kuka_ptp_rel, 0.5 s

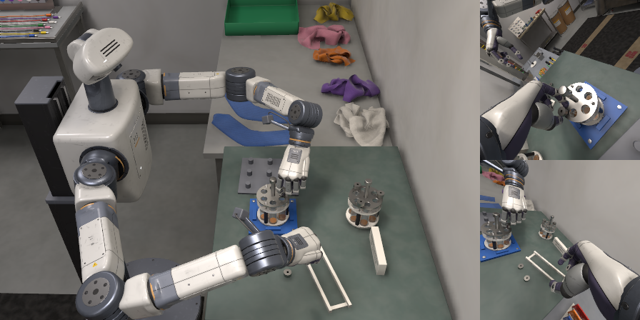R joints 81 74 -63 87 116 -69 -19, 559 -375 183, 0 31 -95, 82 55 18, 23, tips 15 20 124, 15 73 125, 7 44 74, -10 40 66, -22 39 59. L joints 88 8 -76 67 111 -77 -51, 550 -94 112, 0 -1 -100, 31 95 0, 0, tips 2 -36 124, 29 -58 125, 7 -44 72, -10 -41 64, -21 -40 57. Torso joints 614. Camera 495 -1081 1069, -6 76 -65, 100 4 -4

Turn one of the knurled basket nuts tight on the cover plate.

R: PTP_REL {A1 0.02, A2 0.00, A3 0.00, A4 0.05, A5 -0.03, A6 0.00, A7 0.06}
R: GRIP(23.7)
L: PTP_REL {A1 -0.01, A2 0.05, A3 0.01, A4 0.06, A5 0.00, A6 0.01, A7 0.01}
L: GRIP(13.2)
L: SET_thumb({thumb_x 16.4, thumb_y 7.2, thumb_z 0.2})
L: SET_index({index_x -15.0, index_y -6.7, index_z 0.1})
